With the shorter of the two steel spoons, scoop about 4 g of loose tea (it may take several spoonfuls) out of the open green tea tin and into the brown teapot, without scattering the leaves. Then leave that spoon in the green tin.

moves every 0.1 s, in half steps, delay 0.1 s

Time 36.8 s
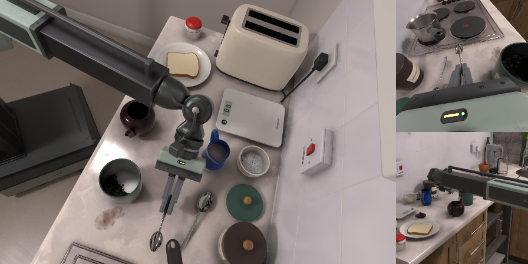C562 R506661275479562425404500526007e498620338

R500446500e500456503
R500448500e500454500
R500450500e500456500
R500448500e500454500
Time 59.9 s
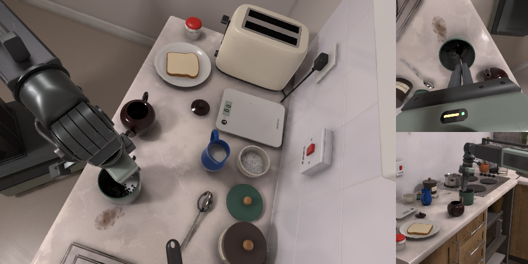C562 R480650298511599511429500571007e455584308

R495504493483500517500
R500500497483500517500
R503498503482500519500
R505496507478500521500
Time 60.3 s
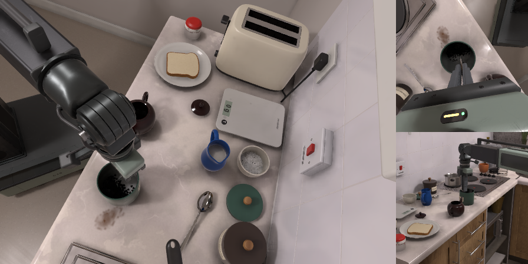C562 R479651297499600499430500571007e461584313

R508492509477500522500
R511488512478500524500
R513480513477500525500
R513474513473500527500
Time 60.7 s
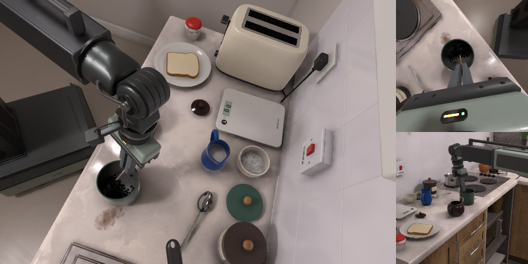C562 R481649299482597483430500571007e471584324

R514468514473500527500
R516462515473500527500
R519456518473500527500
R521454522476500527500
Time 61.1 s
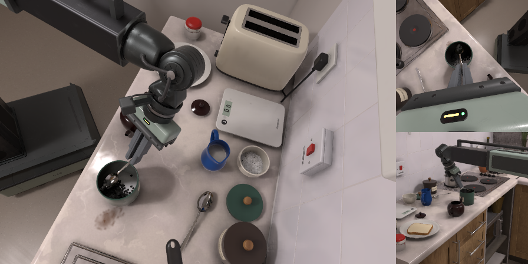C562 R484642302464586465430500571007e485584337

R518468532485500516500
R514486543
R512496561
R516500575502500501500
